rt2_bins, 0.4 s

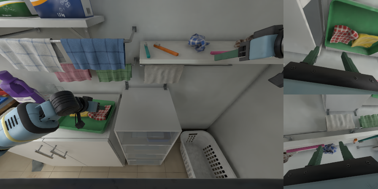R 488 -296 1268, 81 24 -54, -29 96 -1, 51. L 498 259 971, 57 -8 -82, 13 99 0, 69. Base. Head 0 43. Camera 151 0 1397, 73 0 -68, 0 -100 0

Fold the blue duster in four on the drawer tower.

0 153 138 146 133 120 107 137 128 128 128 128 128 128 94 128 128 128 128 128
